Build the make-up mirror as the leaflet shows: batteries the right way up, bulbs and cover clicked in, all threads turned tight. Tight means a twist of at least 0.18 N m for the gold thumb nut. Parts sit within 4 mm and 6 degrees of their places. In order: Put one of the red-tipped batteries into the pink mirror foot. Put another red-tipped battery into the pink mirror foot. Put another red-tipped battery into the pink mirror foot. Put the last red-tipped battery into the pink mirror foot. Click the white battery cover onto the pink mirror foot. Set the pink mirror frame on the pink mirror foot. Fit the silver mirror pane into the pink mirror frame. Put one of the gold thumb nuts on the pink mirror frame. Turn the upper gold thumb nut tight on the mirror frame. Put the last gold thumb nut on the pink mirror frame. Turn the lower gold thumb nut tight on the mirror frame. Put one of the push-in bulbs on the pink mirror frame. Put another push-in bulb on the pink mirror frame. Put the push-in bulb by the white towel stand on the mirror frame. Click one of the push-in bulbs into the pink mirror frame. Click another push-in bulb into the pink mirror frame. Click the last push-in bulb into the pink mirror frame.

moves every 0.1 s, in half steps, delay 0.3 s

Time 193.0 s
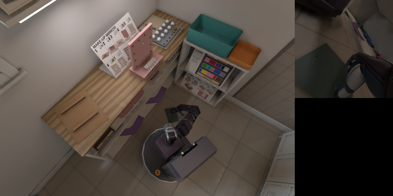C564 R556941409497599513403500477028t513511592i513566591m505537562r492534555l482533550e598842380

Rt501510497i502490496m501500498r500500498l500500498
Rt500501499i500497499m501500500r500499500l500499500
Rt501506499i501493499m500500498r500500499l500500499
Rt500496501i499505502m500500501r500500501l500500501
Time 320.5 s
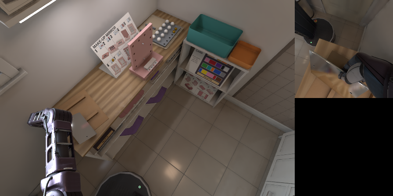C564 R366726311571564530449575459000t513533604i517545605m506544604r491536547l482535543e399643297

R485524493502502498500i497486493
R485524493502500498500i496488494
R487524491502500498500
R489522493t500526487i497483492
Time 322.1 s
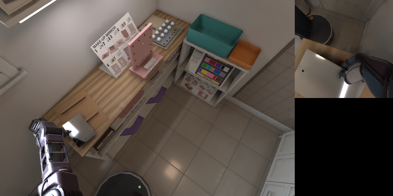C564 R358743309574560530451579463000t515534604i520548606m506545605r491536547l482535543e383660282

hold
R498500498503498506500t496525487i496481491
R500498496509498513500
R502498496509500515500i496482492e527466540
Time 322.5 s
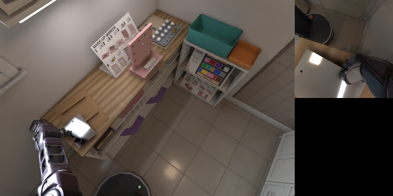C564 R358744309575559531452580464001t515533604i520548606m506545605r491536547l482535543e382662280

R502498496507500513500t496519492i496488495m498489494
R500498496503500508500t499507498i499496499m499496498
Rt501499500i501501500m501501500
R500498498t501497500i501502500m501503500
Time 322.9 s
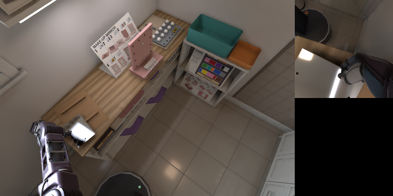C564 R358744309571561535447579469001t514534603i520548606m506546605r491536547l482535543e386656286

Rt500495500i500503499m501505499
R502498498500500502500t498493500i499504499m500507499r500500503l500500502
Rt497493501m499505500r500499503l500499503
Rt498497501i499501500r500498506l501498505
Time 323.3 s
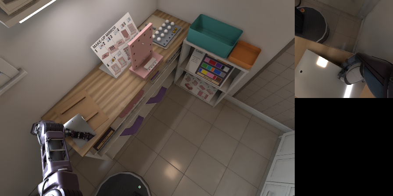C564 R357744308569563536445578470006t515531604i521551606m506548606r491536547l482535543e387655287

Rm499500500r500499503l500499503
Ri500499500l500500503
R500496498i500499500r500500502
hold
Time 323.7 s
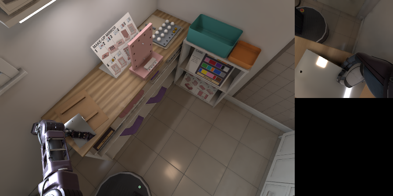C564 R358744309569563536445578470017t513524605i520554605m505554605r491534552l482533547e388655288

Rl501500501
Rr500500502
hold
hold
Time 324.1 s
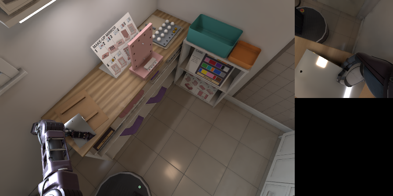C564 R358743309569563536445578470016t513525605i520553605m505553605r491534555l482533549e388655288

R495500492l500499501
R489502485
R484502481
R482496480
R485482483
R487468485
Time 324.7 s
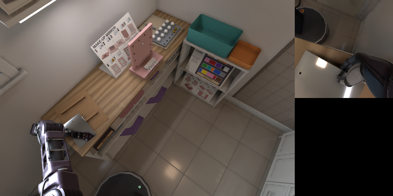C564 R356744307569563536445578470016t513525605i520553605m505553605r491534555l482533550e386656286

R491456489
R495448492
R495448492
R497456492
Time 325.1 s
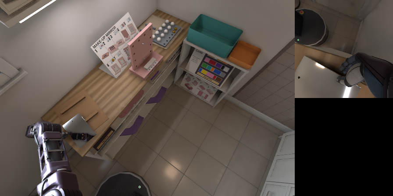C564 R353739304569563536445578470016t513525605i520553605m505553605r491534555l482532550e385652287

R498476494
hold
hold
hold
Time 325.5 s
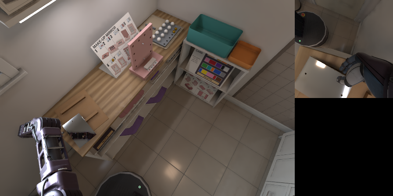C564 R351730303569563536445577470016t513525605i520553605m505553605r491534555l482532550e387646291

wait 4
B500497501
R502498498 B499489504
B498478509
B498467513
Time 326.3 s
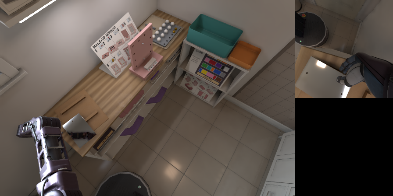C564 R351730303569563536445578470016t513525605i520553605m505553605r491534555l482532550e387646291

B498457516
B497450519
B497446521
B497445521
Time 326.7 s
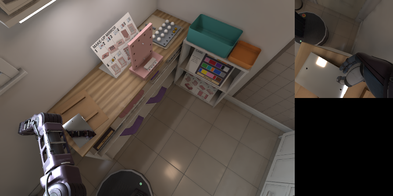C564 R353729310568563538446578468016t513525605i520553605m505553605r491534555l482532550e390646301

B497447520
B497451519
B497458517
B498467513
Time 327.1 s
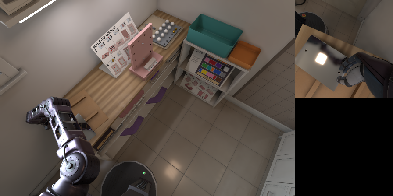C564 R357730326565563542448578465016t513525605i520553605m505553605r491534555l482532550e393646319

B499478509
B499490504
hold
hold
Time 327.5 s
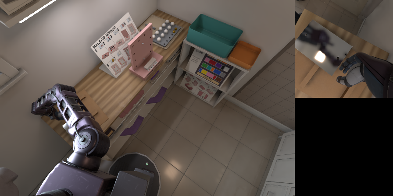C564 R358730338563563545449577462016t513525605i520553605m505553605r491534555l482532550e395646331

hold
hold
R500498498500512504500t500497500i500504500m500503500
R499494492501526510500t500495500i500506500m500505500
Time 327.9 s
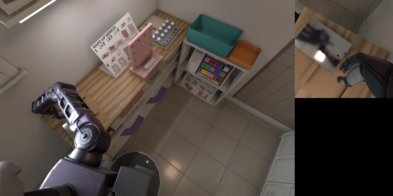C564 R358729337563563545450578462016t513525605i520553605m505553605r491534555l482532550e395646331

R497492490503534512500i500505500
R499492490501536512500
R499492490501536512500
R499492492501536514500
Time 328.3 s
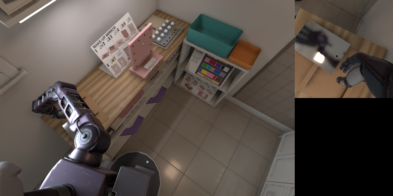C564 R358729337565566538442575469023t513522605i520557605m505557605r491534555l482532550e397645333

R499494492503536514500
R499494490501536512500
R499492490501536512500e515490513
R499494490501536512500e511486511
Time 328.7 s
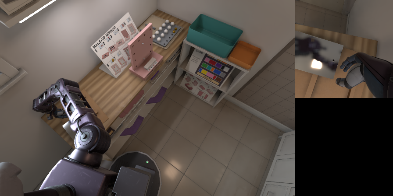C564 R358728335567572521429569487026t513520605i520559605m505558605r491534555l482532550e400644336

R501496490503536514500e515490513
R501498490503536514500e519494514
R501500490501536512500
R501502490501536512500
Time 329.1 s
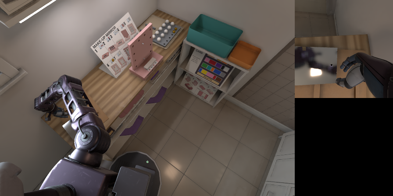C564 R357727333563577504423563508026t513520605i520559605m505558605r491534555l482532550e403641338

R501504488501538512500
R501504490501538514500
R501504490501536514500
R501504490501536512500
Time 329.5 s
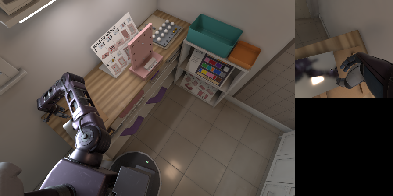C564 R357728331555583489422555530026t513520605i520559605m505558605r491534555l482532550e406641340

R501504488501536512500
R501504488503536512500
R503504490503532510500e510496505
R503502492501526510500
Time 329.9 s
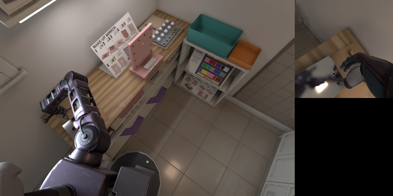C564 R356729329541588476428548551026t513520605i520559605m505558605r491534555l482532550e410642342

R500500494500514506500
R500500496500506502500
hold
hold
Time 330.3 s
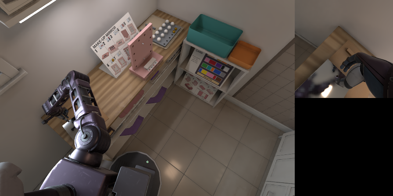C564 R356730327529591470437541566026t513520605i520559605m505558605r491534555l482532550e411642343

R498514498
R496530498
R496532500500500498500
R496526500
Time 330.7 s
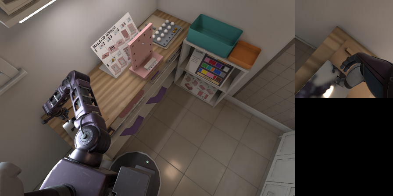C564 R355730327528591470438541567026t513520605i520559605m505558605r491534555l482532550e411642342

R496522500498500496500
R500520500495500494500
R502518500487500487500
R502516498480500480500
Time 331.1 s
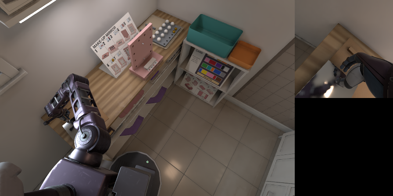C564 R354737327530590469439543566026t513520605i520559605m505558605r491534555l482532550e408646340

R502512498476500476500
R502506496474500476500
R500504496476500480500
R502502496481500484500
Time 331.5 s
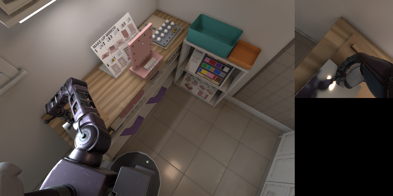C564 R355741327539582459445557561026t513520605i520559605m505558605r491534555l482532550e404651336

R502500496489500491500
R500498496496500496500
hold
hold
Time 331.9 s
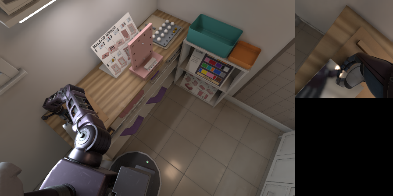C564 R356741326550568447454573550026t513520605i520559605m505558605r491534555l482532550e400656331

Rt500507500i500495500m500496500
hold
Ri500495500m500495500
Rt500506500i500494500m500495500
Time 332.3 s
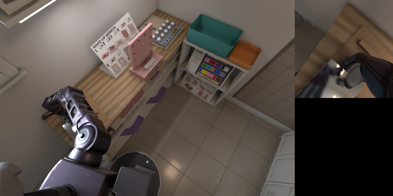C564 R355741326551567446455574550026t513520605i520559605m505558605r491534555l482532550e400656331

Rt500505500i500495500m500495500
Rt500505500i500494500m500495500
Rt500500499i500494500m500495500
Ri500494500m500495500
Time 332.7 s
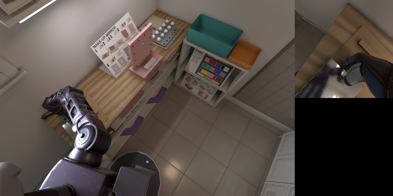C564 R355741326551567446455574550011t513528605i520551606m505552605r491534555l482532550e400656331

Ri499499499m500495500
R502498498t500502500i499497499m500499500
R502498498t501517495i498491497m500495497r500500499l500501499
Rt503529487i497485494m499488492r500500497l501500498
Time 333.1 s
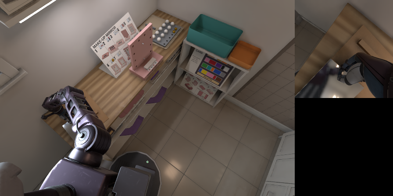C564 R355741326551567446455574550006t513527605i521547606m505546605r491534555l482532550e400656331

Rt505536479i495481490m498484489l501500498
Rl501500498
Ri493483491r500500498l501500498
Rt505533481r500500498
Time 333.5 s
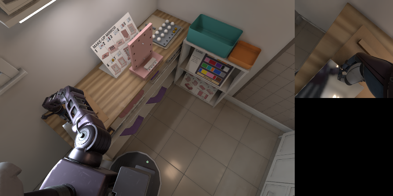C564 R356741326551567446455574550001t513530604i522544605m505544605r492534554l482533549e400656331

Rr500500498l500500498
hold
Ri494482491r500500498l500500498
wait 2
Rr500501498l500501499
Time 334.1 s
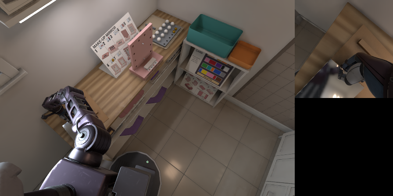C564 R356741326551567446455574550000t513532604i521545605m506545605r492534550l482533545e400656331

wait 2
R504482494502500502500
R509464491
R513450487504500502500e521454534
R515448483e522452530
R518448479
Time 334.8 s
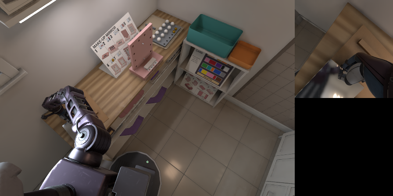C564 R356739325551567446455574550000t513532604i521544605m506545605r492534548l482534544e402653334

R520448478
R522450476
R524452474t505533480i495484492r500501499l500501499
R529452470
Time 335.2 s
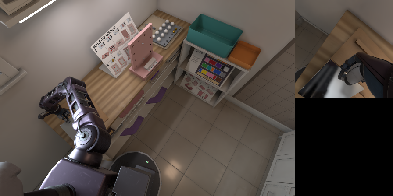C564 R359728322550569447454573551000t513532604i520543605m506544604r492534548l482534544e406644340

R529450468
R522442476
R515434483500498502500i496486493m498487493r499501500
R507432491503494506500e521464512
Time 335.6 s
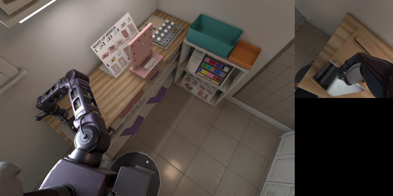C564 R365718317550569448454572551000t513531604i520542605m506543603r492535547l482535543e412638344

R502436496509492513500e523460512
R500450498514488519500e523470510
R500464496518486524500
R500470496520486526500
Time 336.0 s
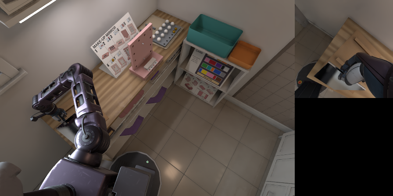C564 R367705314548572451450569552000t512531604i518542605m506543603r491536547l482535543e418630347

R500472496520486526500
R500474496518484526500
R500474496518484526500
R500474498520486526500t506535479
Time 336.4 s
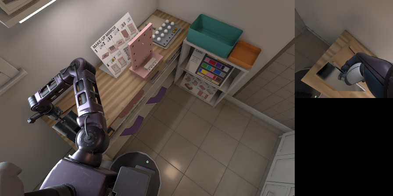C564 R367698314538586466433551554000t512531604i517542605m506543603r491536547l482535543e423627349

R500474498520486528500
R502474496520486528500
R502476496518486526500
R500480496516488521500
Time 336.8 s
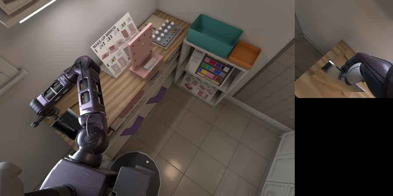C564 R366692315521597484418526551000t512531604i517543605m506543603r491536547l482535543e429626350

R500484496513490515500
R500490496507494509500
hold
hold
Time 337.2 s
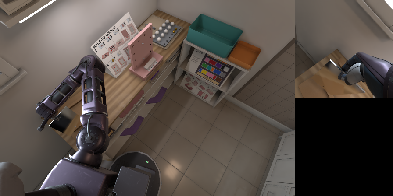C564 R366688315506600496411507546000t512531604i517543605m506542603r491536547l482535543e433627351

hold
hold
B500498498
B499493491
B498485480
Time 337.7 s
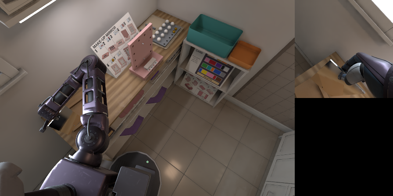C564 R365688315504600498411504544000t513531604i517543605m506542603r491536547l482535543e433627351

B497476469
B496468460
B494461451
B493456444
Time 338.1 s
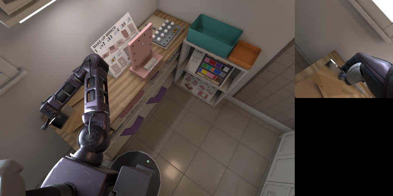C564 R370688322504600498412504548000t513531604i517543605m506542603r491536547l482535543e442627357

Rt504535478i498485492m498488493 B492451437
B491446431
Ri498486493 B490444428
Ri497489495 B490442426
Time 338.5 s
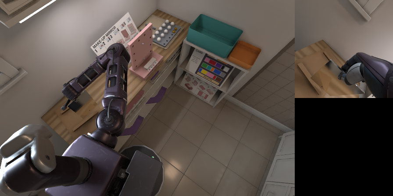C564 R394688349504600498421504561000t513531604i518543605m506542603r491536547l482535543e473627373

B490441425
B490442426
Rt505534479i496490495m498486492 B490445429
B491448433
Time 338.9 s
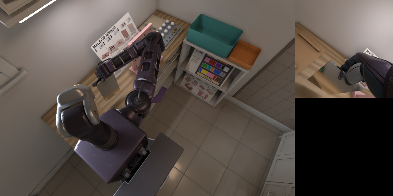C564 R434688380503600497436504577000t512532604i520543605m506544604r491536547l482535543e516627387

B492451438
Ri497486494m499487493 B493456445
B494463453
Rt504532480i498482490 B496470461
